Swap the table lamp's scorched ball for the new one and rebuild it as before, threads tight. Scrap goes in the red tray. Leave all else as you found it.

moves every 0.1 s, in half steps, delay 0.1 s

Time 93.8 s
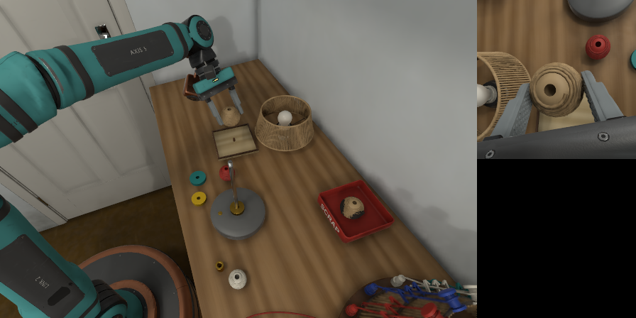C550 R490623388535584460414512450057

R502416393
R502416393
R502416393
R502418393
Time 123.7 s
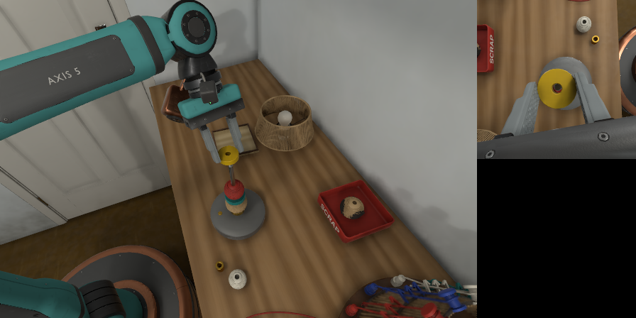C550 R492604336523588459413500450042

hold
hold
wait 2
R500502500
R500506500
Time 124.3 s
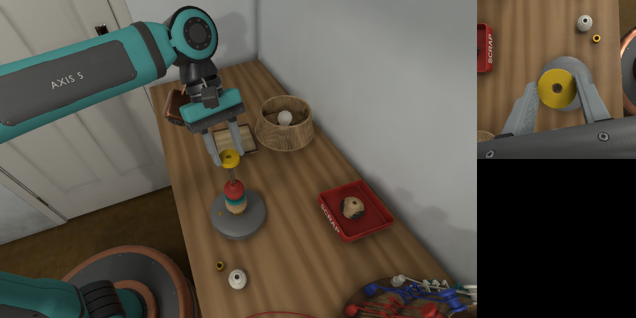C550 R492605336523588459413500450042

R500510500
R500512500
R498512500
hold
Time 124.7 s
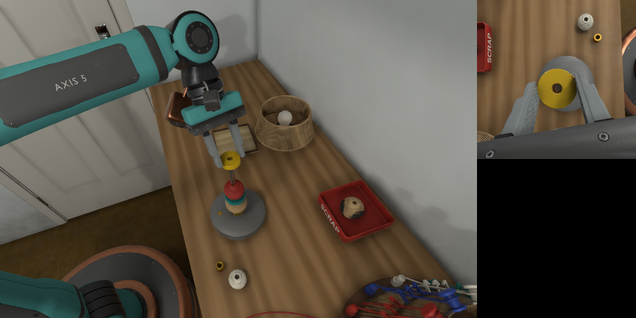C550 R492607337523588459413500450042

R498504498502498500500
hold
hold
hold
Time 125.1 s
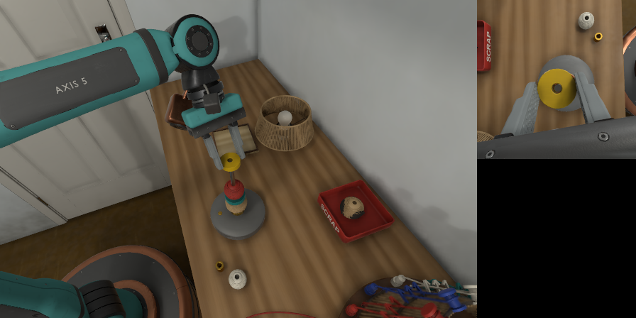C550 R492608337524589460414500449042

hold
hold
R498498500
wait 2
R498514500
R498532500
R498562500
R498584500
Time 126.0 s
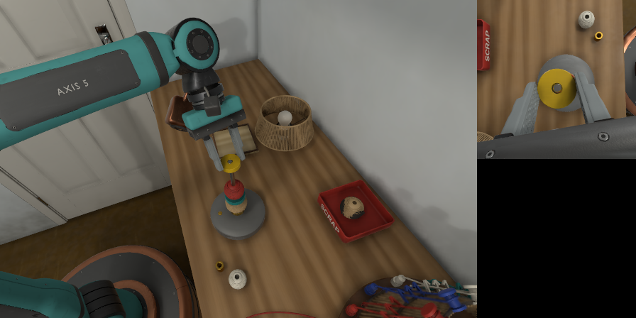C550 R492611337524588460414500449042

R498582500
R498564500
R498542498
R498530498
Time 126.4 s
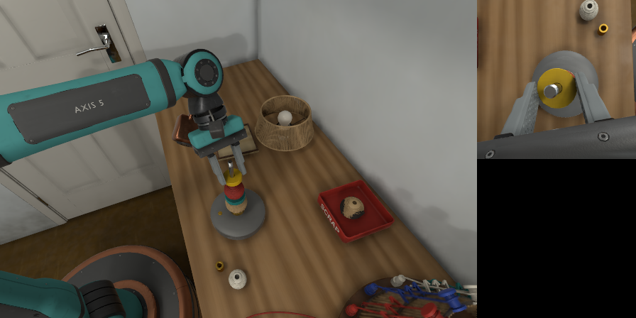C550 R492624337524588460414500449042

R498516498
hold
hold
hold
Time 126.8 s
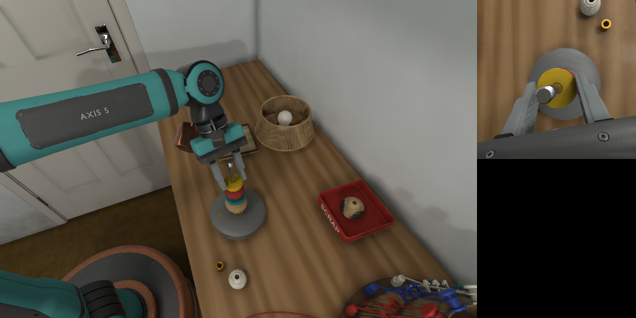C550 R492628337524589460414500449042

R498500500500500500518
hold
hold
R500498498
